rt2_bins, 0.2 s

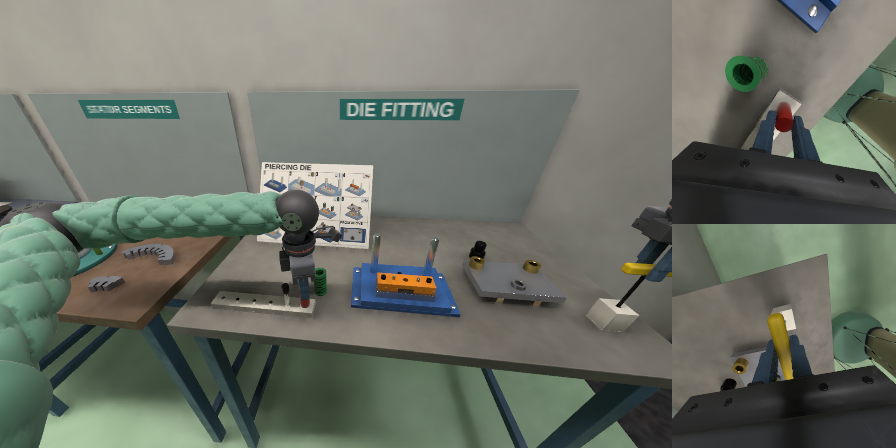R 601 -562 164, 0 0 -100, -100 -4 0, 17. L 527 152 72, 0 0 -100, -92 -39 0, 23. Base. Camera 149 12 473, 86 14 -49, 16 -99 0

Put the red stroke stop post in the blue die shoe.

0 128 128 123 128 128 128 255 128 128 128 128 128 128 255 128 128 128
